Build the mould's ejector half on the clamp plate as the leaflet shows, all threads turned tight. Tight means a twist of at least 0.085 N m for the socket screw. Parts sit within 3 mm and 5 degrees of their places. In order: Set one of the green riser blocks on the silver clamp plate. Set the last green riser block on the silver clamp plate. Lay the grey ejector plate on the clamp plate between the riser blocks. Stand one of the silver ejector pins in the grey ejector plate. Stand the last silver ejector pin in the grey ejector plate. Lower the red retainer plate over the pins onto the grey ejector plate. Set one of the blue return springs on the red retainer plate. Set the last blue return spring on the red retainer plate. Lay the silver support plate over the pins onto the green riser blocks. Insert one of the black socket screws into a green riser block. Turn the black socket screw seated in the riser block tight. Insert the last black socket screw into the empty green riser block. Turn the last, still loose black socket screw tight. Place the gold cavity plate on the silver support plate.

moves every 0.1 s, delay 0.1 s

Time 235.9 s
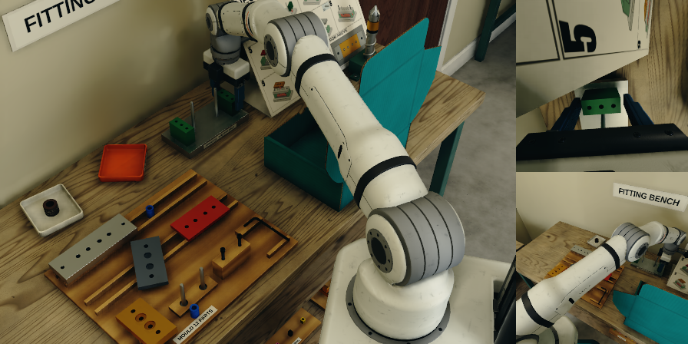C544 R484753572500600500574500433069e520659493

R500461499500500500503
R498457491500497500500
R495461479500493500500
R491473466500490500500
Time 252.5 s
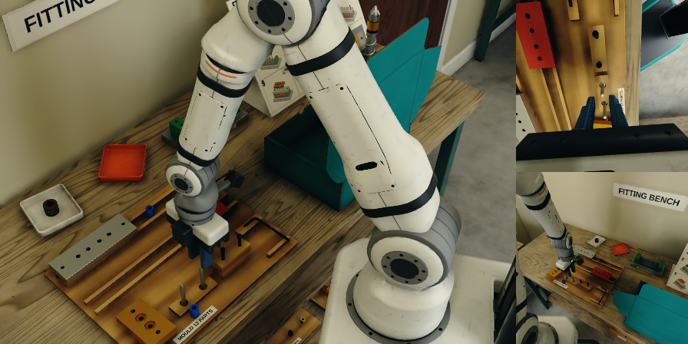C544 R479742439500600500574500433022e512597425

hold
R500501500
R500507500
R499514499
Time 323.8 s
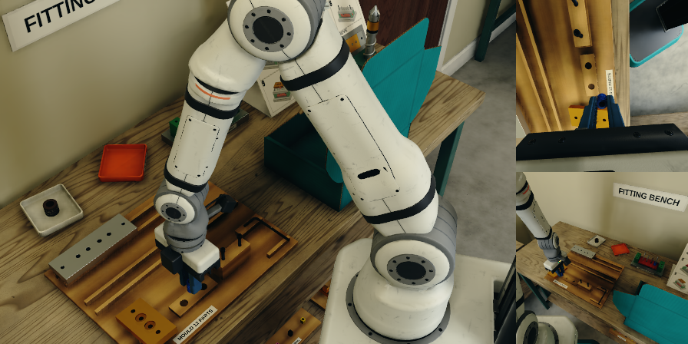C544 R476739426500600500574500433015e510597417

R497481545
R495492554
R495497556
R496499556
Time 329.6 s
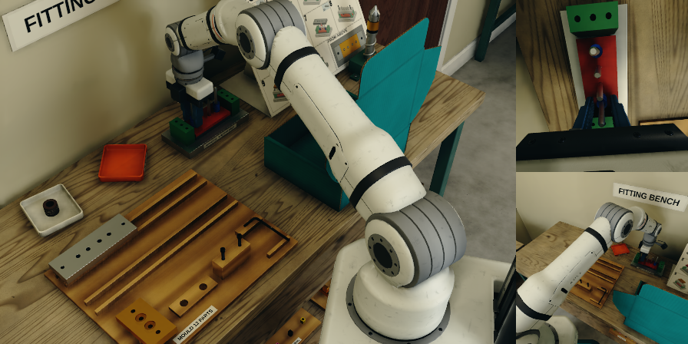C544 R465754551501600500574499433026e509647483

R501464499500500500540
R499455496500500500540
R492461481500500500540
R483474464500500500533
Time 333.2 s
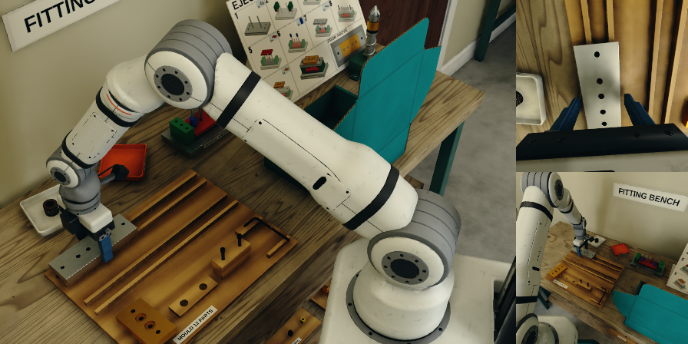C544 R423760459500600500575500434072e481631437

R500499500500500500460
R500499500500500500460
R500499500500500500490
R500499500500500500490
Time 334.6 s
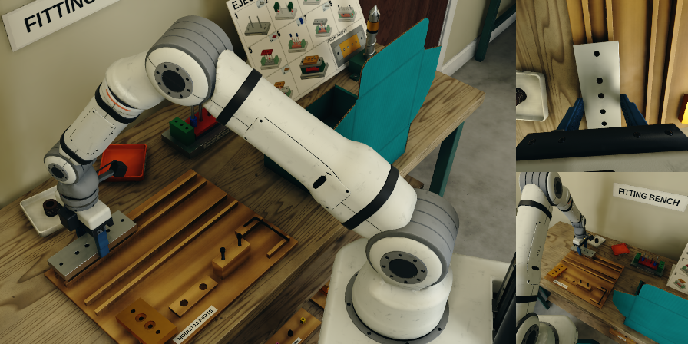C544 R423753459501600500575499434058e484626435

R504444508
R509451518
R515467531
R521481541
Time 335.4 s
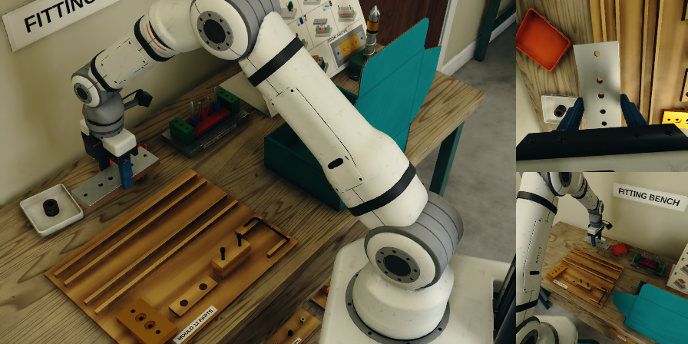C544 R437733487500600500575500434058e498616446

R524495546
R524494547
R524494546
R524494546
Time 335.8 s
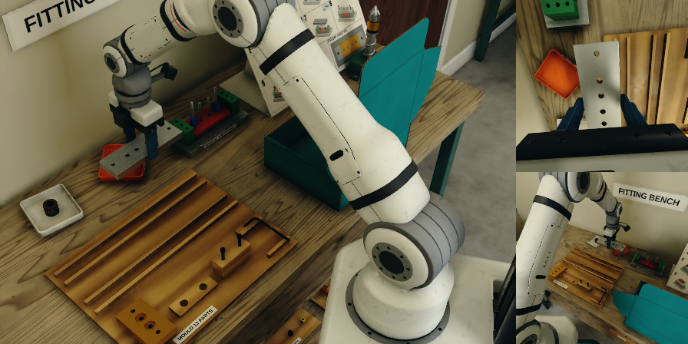C544 R447732508500600499575499434058e503619457

R523494546
R524494546501501500500
R524495546
R524494545
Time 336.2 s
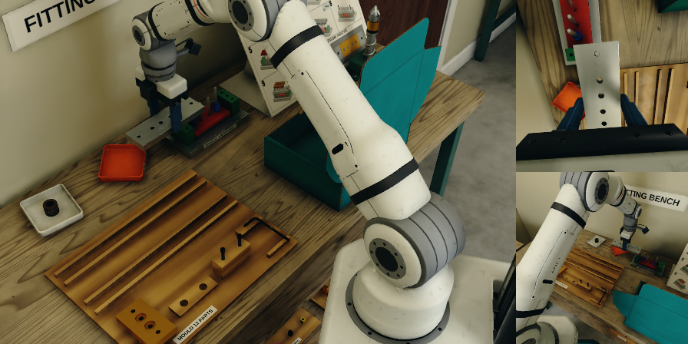C544 R457732528500600500574500433058e508624467

R523494545
R523494545
R523496545
R522500543
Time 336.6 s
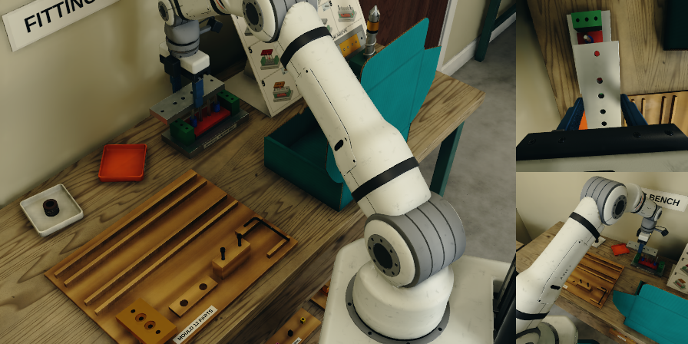C544 R467732548500600500574500433058e513633478

R516507531
R510511517
R504506506
hold
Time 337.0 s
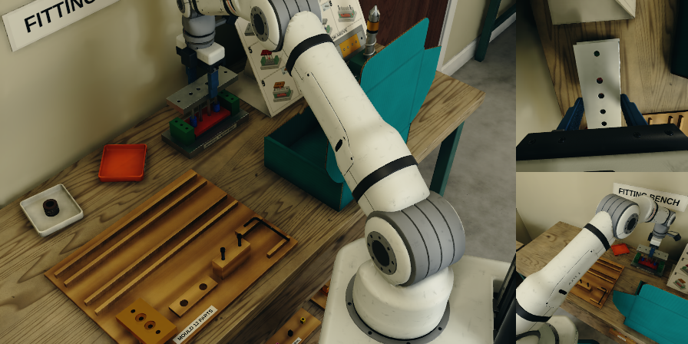C544 R472737558500600500574500433058e515641484

hold
hold
hold
hold
hold
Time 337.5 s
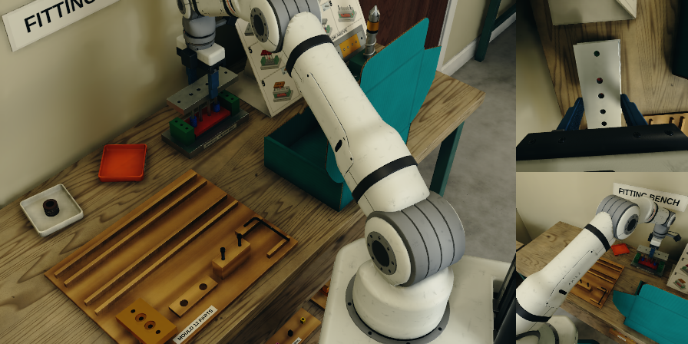C544 R471737558500600500574500433058e515641484

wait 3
R501496499499500501500
R501498499
R501501500
R501502500
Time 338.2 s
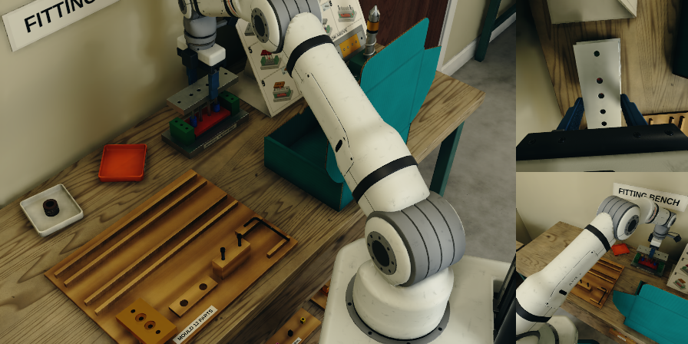C544 R471738558499600499574500433058e515642484

R501501499
R501500499
R501500499
R501501499
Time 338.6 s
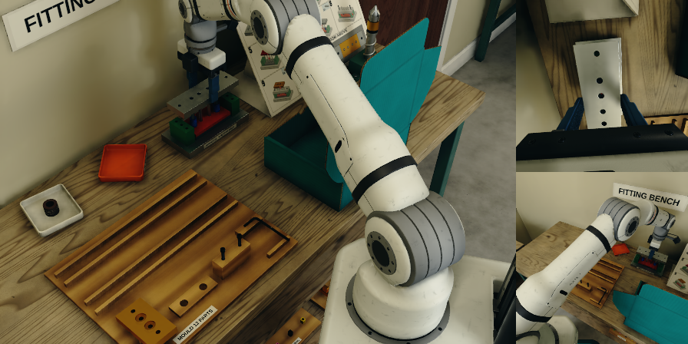C544 R471740558499600499574500433058e515643485

R501501499
R501501499
R501501499
R501501499
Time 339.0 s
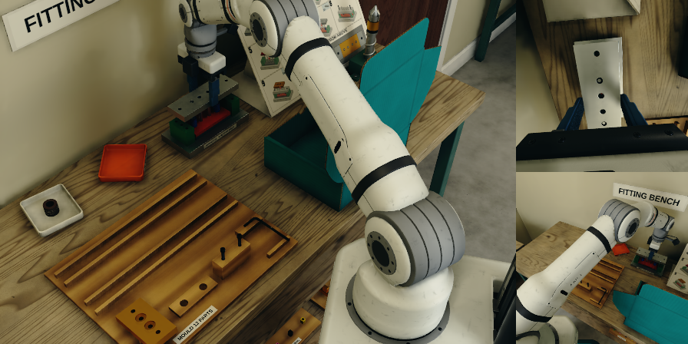C544 R471743558499600499574500433058e514644485

R501501499
R501501499
R500501499
R500501499
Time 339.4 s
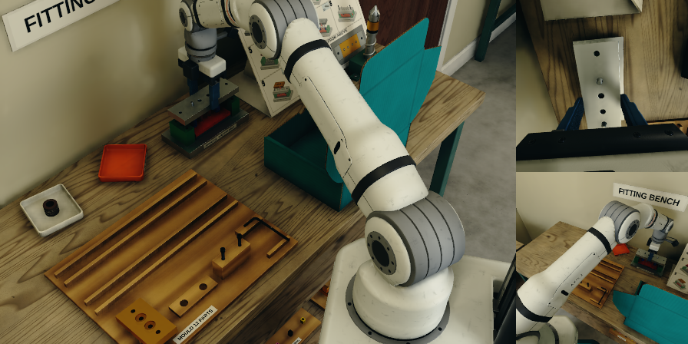C544 R471745558499600499574500433058e514646486

R501501499
R501500499500501500500
R501501499
R501501499
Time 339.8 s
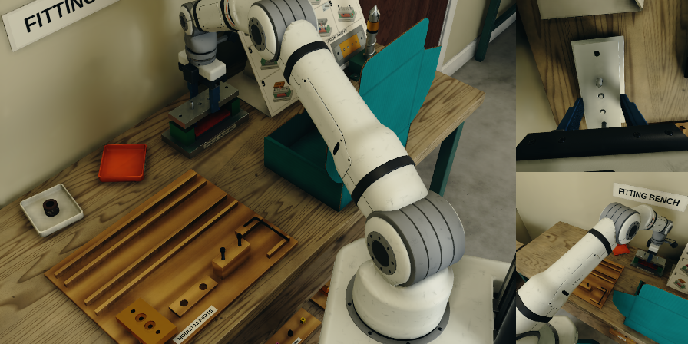C544 R471748558500600499574500432058e514647486

R501501499
R500501499
R500501499
R501493499
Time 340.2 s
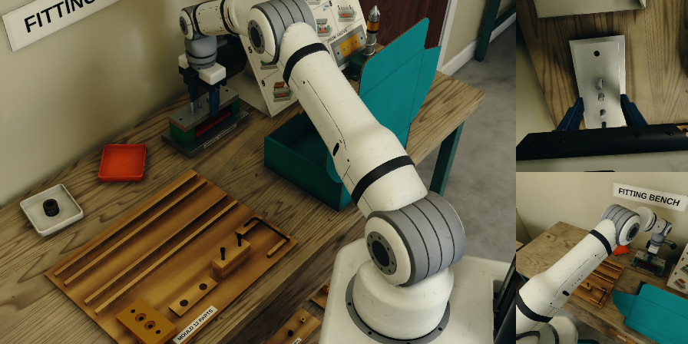C544 R471750558500600499574500432058e513648486

hold
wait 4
R501496499
hold
R501497499
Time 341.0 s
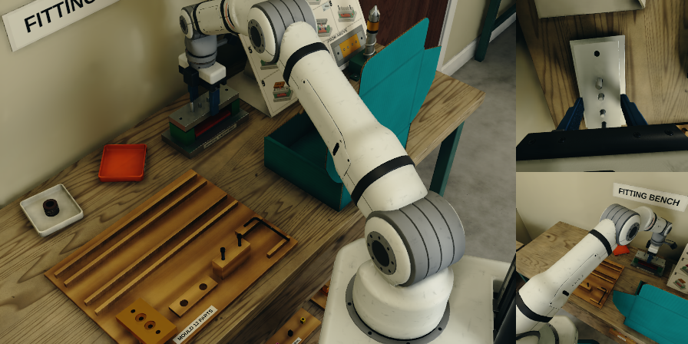C544 R471749558500600499574500433058e514648486

R501498499
hold
hold
R500499499500500500511
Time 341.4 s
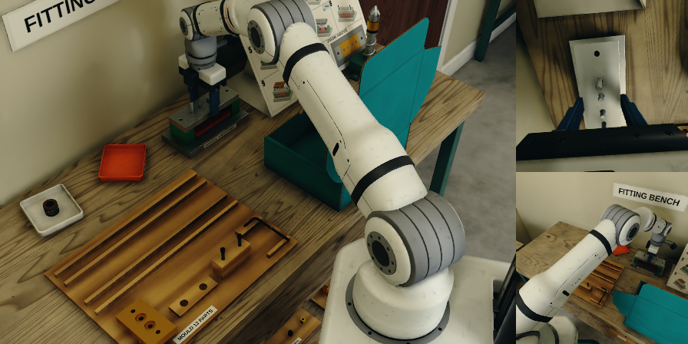C544 R471750558500600499574500433058e513648486

hold
hold
hold
R501500499
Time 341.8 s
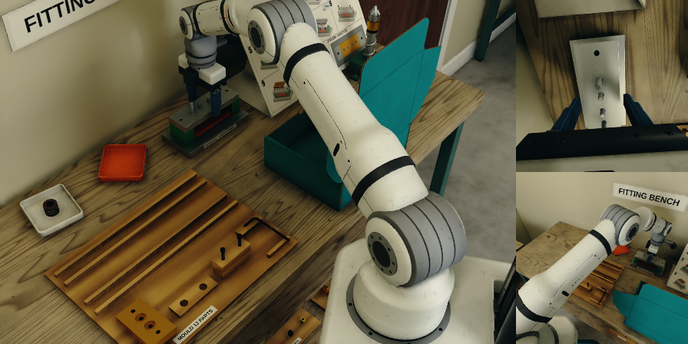C544 R471750558500600499574500433069e513648486

R501490499
R501479499500500500460
R502467494500500500460
R503461486500500500460
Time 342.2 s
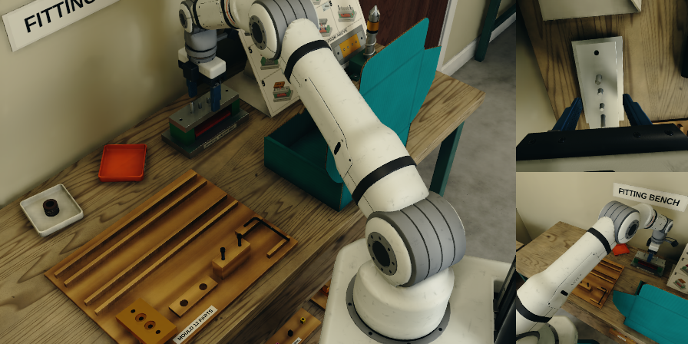C544 R472741557500600499574500433057e515642484

R507469471500500500467
R511484456
R512495449
R513499447
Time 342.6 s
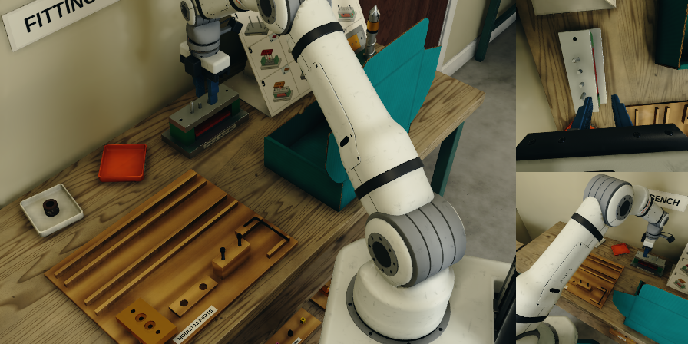C544 R476733540500600500574500433024e518623473

R513502447
R513503447
R512504448
R512505448
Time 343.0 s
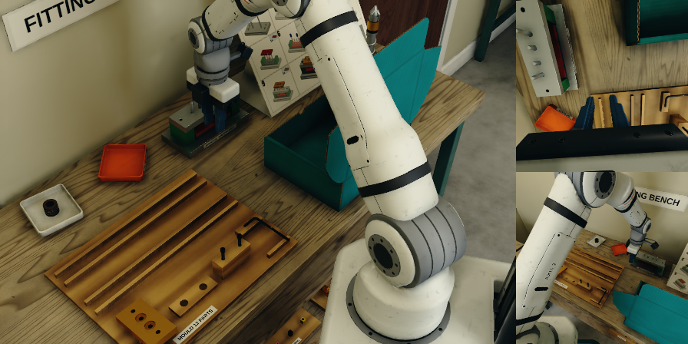C544 R481734517499600500574500433024e521610462

R513506448
R513505448
R512505448
R512506448
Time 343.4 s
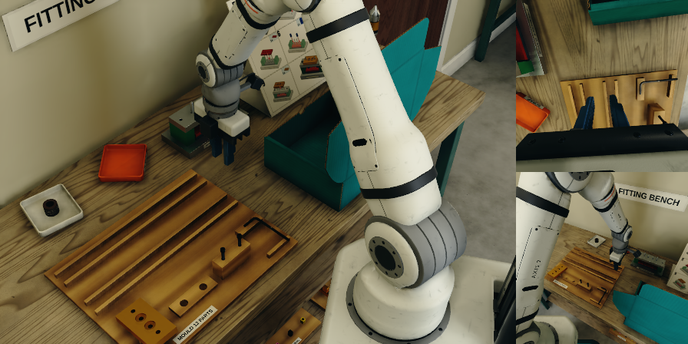C544 R487736497500600500574500433024e522604454

R512507448
R513506448
R513506448
R512506450500500500500
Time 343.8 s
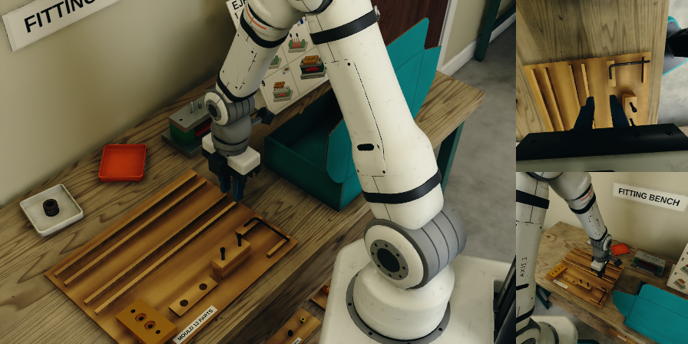C544 R492739474500600500574500433024e523598444

R509505459
R507503470
R504501484
R501500495
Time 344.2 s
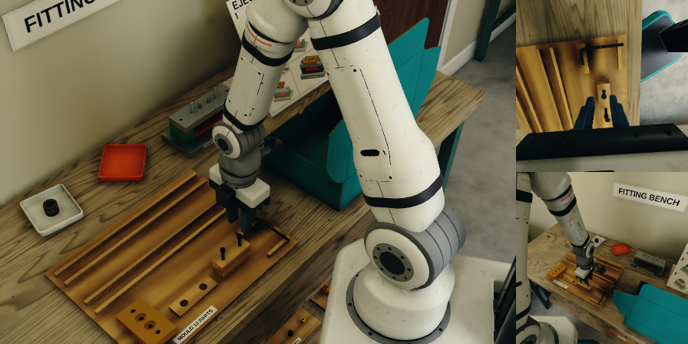C544 R496740457500600500574501433024e523595436

hold
hold
hold
hold
R500501501
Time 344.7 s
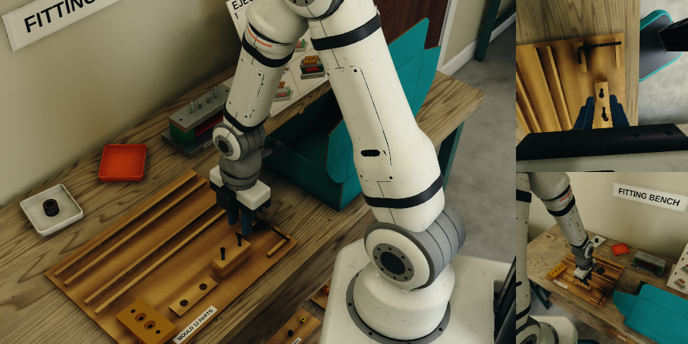C544 R496740457500600500574500433024e523595436

hold
hold
hold
R498507499
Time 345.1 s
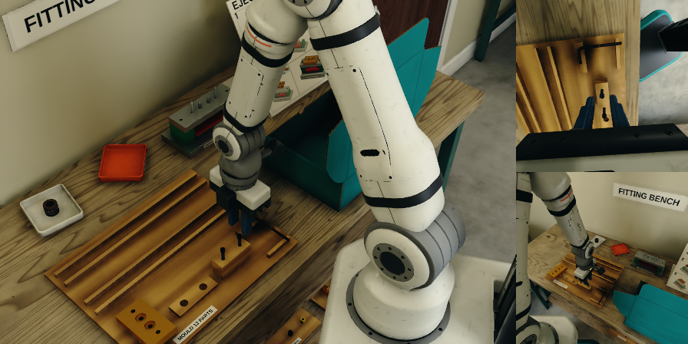C544 R496741458500600500574500433024e523595436

R497515499
R498517499
R500513500
R501507500
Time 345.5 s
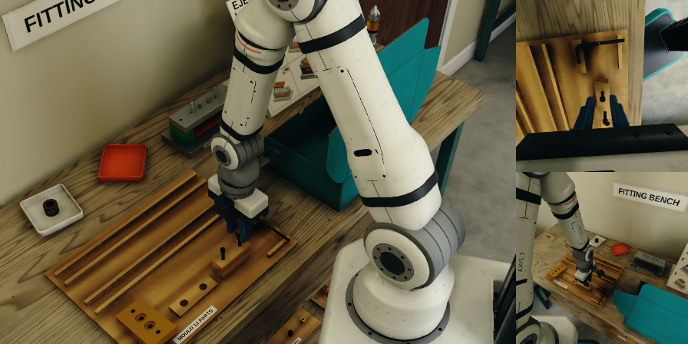C544 R496747457500600500574500433024e518599440

R500502500
hold
R500500500500500500476
R500500500
hold
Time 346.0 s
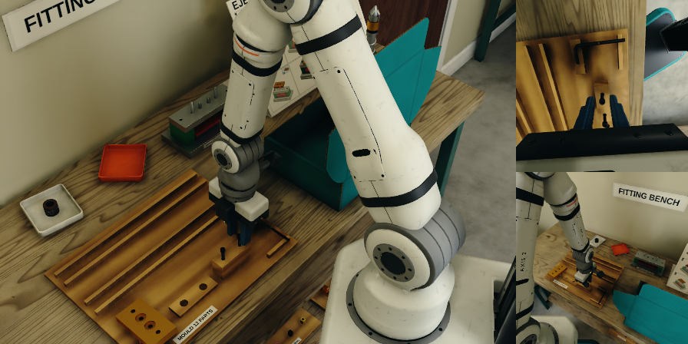C544 R496748457500600500574500433024e517600440

hold
hold
hold
hold
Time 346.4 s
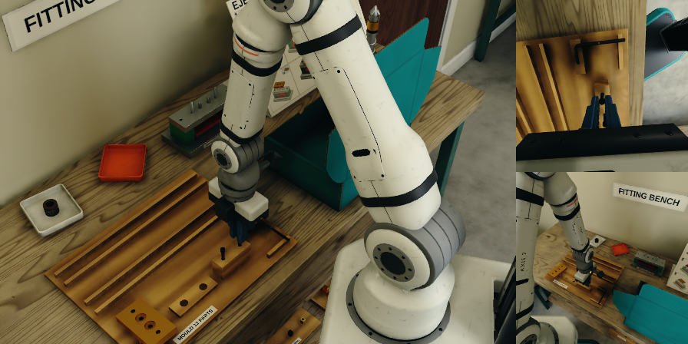C544 R495748457500600500574500433009e517600440

hold
R500491500
R500482500
R501470499
R501461500
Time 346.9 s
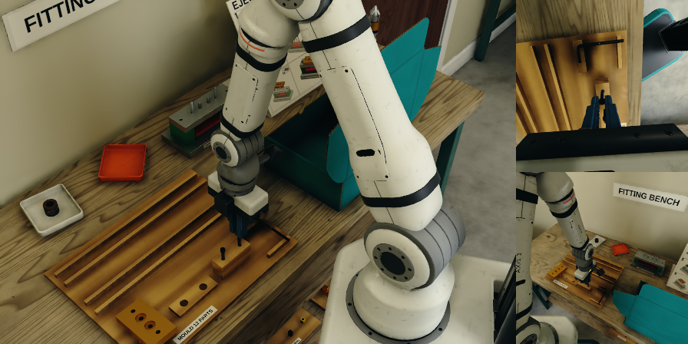C544 R495740457500600500574500433009e523595435

R500453503
R499451509
R498462524
R497476540
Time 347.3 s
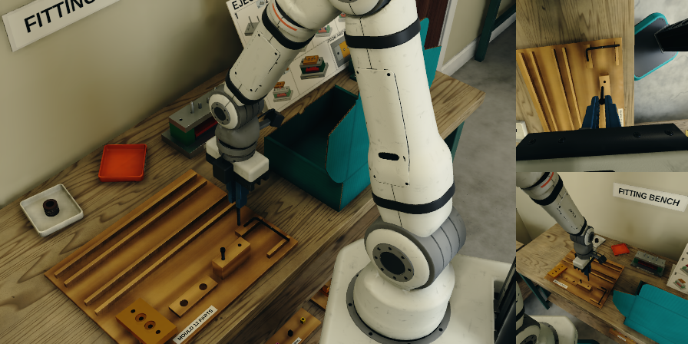C544 R495721462499600500574501433009e537587426

R495489551
R495496553
R495499553
R495499553
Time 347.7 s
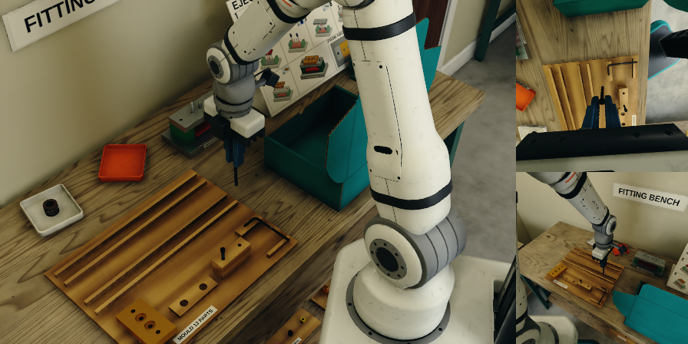C544 R493718485500600499574500433009e534591436

R495499554
R495499553
R495499553
R495499553
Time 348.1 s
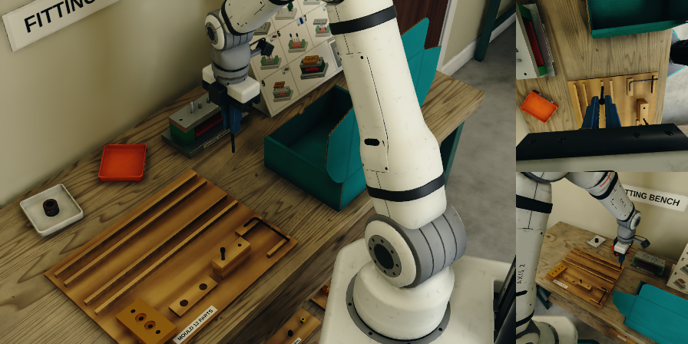C544 R490718508500600499574500433009e530598450

R495499553
R495499553
R495498553
R496498553
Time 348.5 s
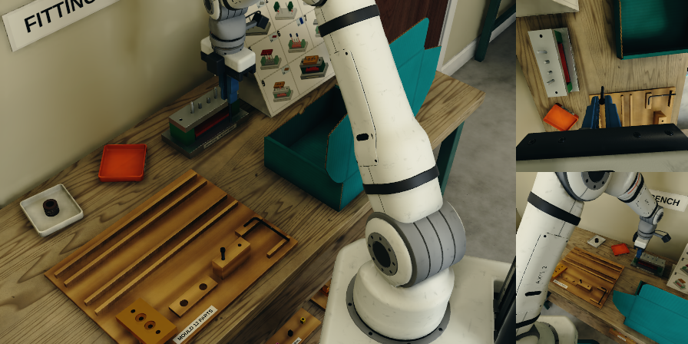C544 R488717532500600499574500432009e527608463

R495499552501499500500
R495499552
R495499553
R495500552
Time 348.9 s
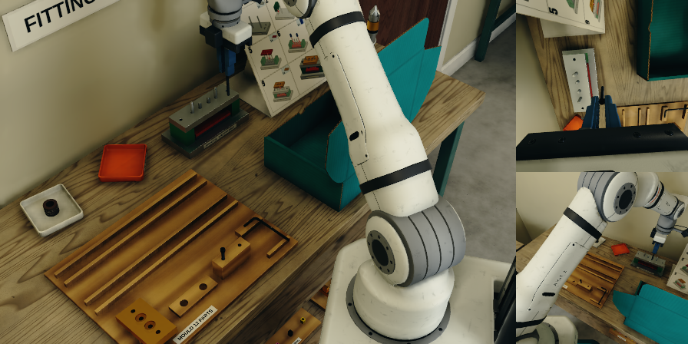C544 R486717555500600499574499433009e524624477

R495507547
R496514540
R498517525
R499515510
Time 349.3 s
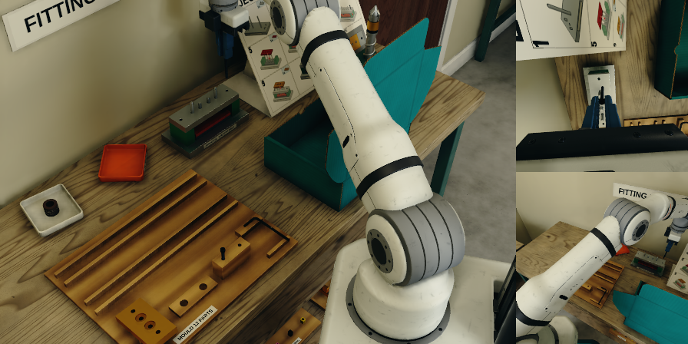C544 R484722571500600499574499433009e522643489

R499508502
hold
hold
hold
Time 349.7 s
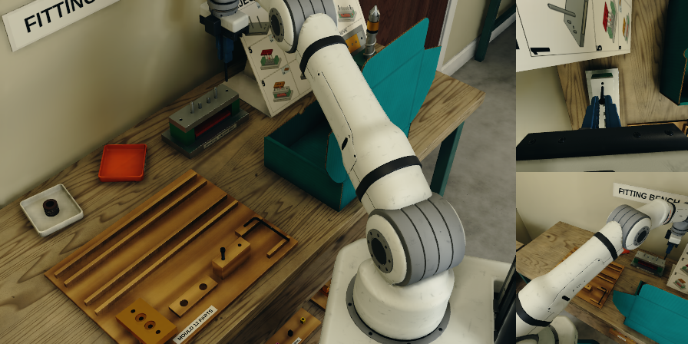C544 R484725572500600500574500433009e522645489

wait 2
R500501500
R500503500
R500504499
R500505499
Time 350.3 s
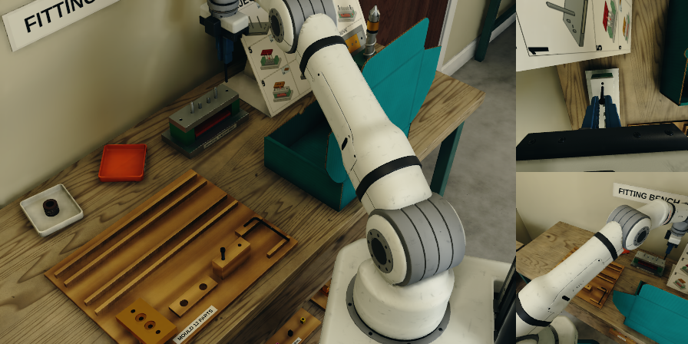C544 R484726572500600500574500433009e522645489

R500504500500500501500
R501504500
R501504500
R500505500
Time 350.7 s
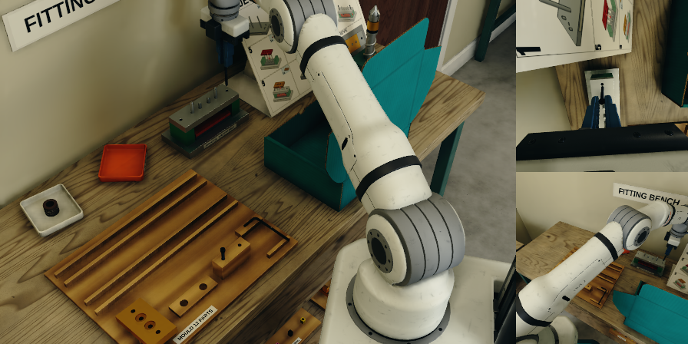C544 R484728572499600500574501433009e522645490

R500505500
R500505500
R501505500
R500505500
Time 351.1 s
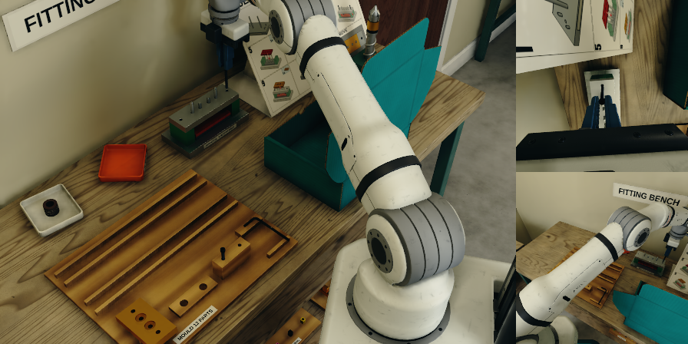C544 R484730572499600500574501433009e522646490

R500505500
R500505500
R500505499
R500505499
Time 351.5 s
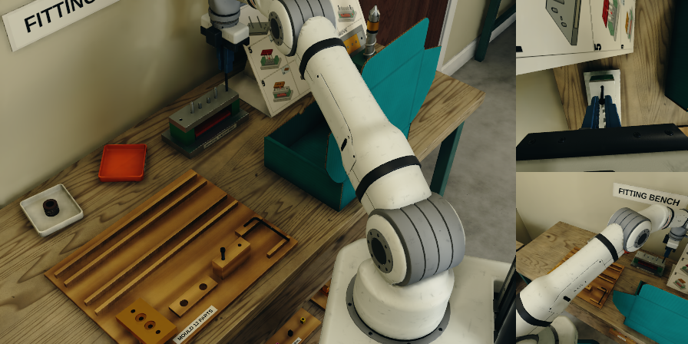C544 R484732572499600500574501433009e522647490

R500506500
R500506500
R500505500
R500504500
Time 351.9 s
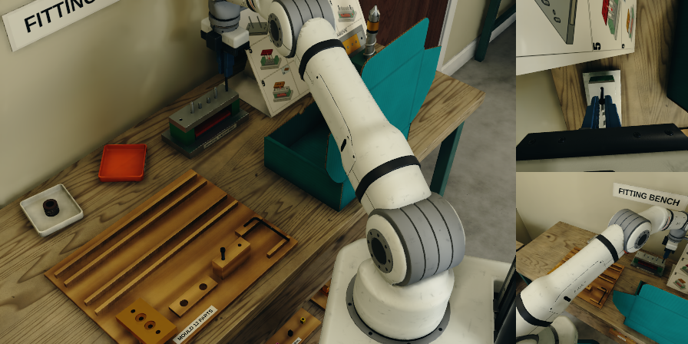C544 R484735571499600500574500433009e522648491

R500505500
R501505500
R501505500
R500505500
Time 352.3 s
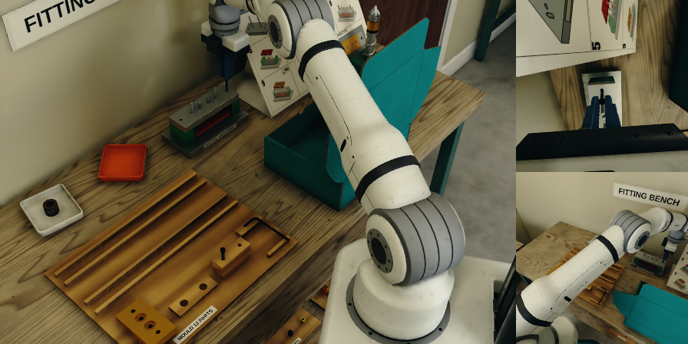C544 R484737571499600500574501433009e521649491

R500505500
R500505500
R500505500
R500505500
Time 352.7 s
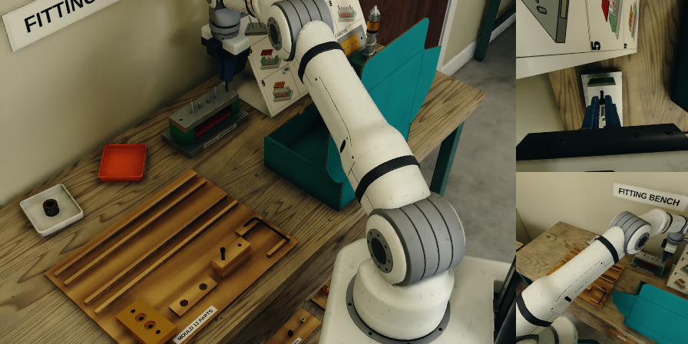C544 R484740571499600500574501433009e521651491

R500505500
R500505500
R500505500
R500505500
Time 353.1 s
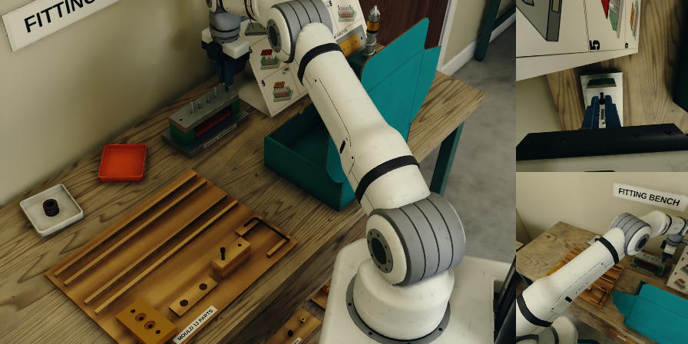C544 R484742571499600500574501433009e521652492

R500505500
R500505499
R500505499
R500506500
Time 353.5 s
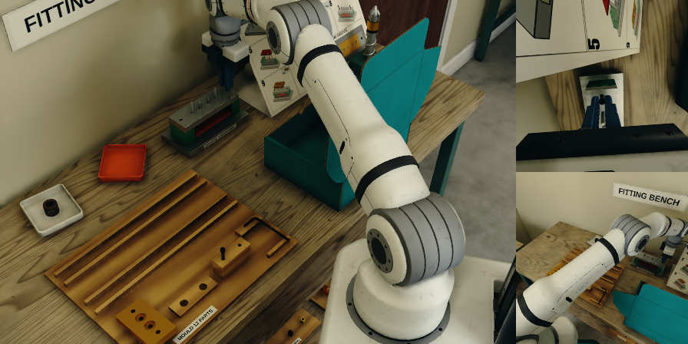C544 R484744571499600500574501433009e521653492

R500506500500500501500
R500505500
R501503500
hold
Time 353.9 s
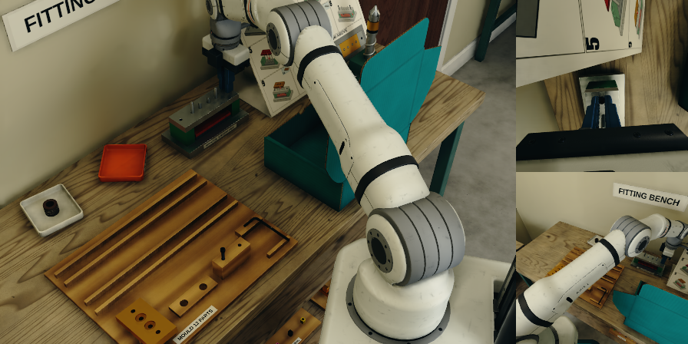C544 R484746571498600500574501433009e521654492

hold
R501501499499519500500
R501501500499539500500
R501501499499546500500
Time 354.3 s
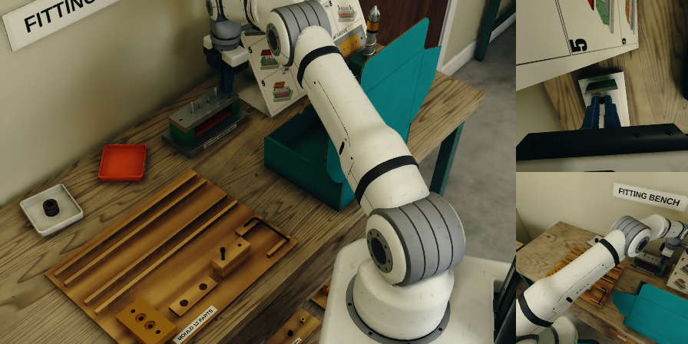C544 R484747572498600500553501415008e521654492

R501500499499546500500
R501500499498546500500
R501500499498546500500
R501500498498546500500
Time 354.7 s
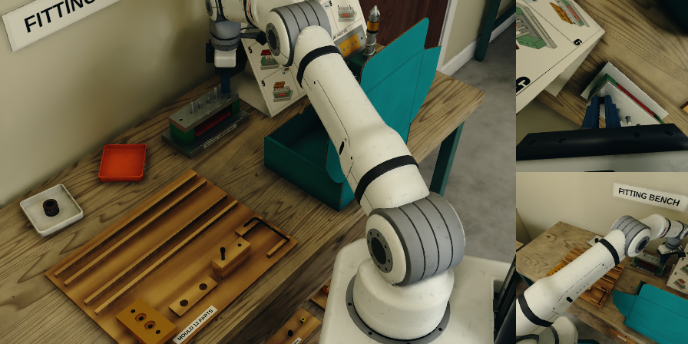C544 R483747572498600501487501401008e521654492

R501500498498546500500
R501500498498546500500
R501500498498543500500
R501500497498527500500
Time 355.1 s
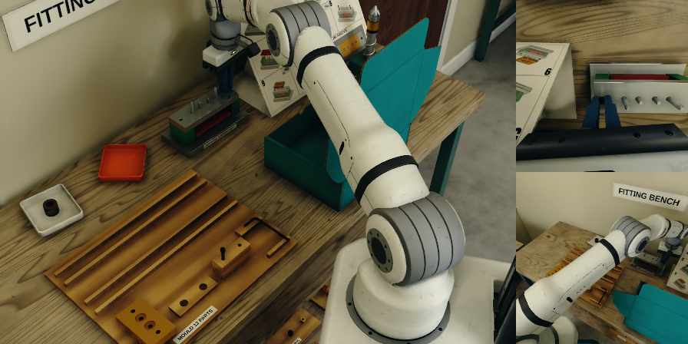C544 R484747572499600501428500430008e521654492

R501500497499510500500
hold
hold
R500499499500500500500
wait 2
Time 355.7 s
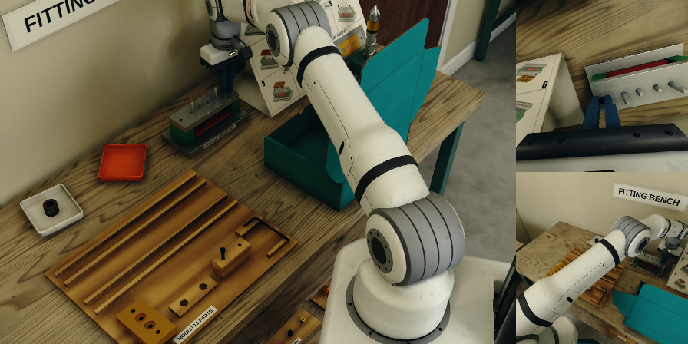C544 R484747572499600501423500437008e521654492

hold
R500499500
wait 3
R500499500500500500510
R500500500500500500509
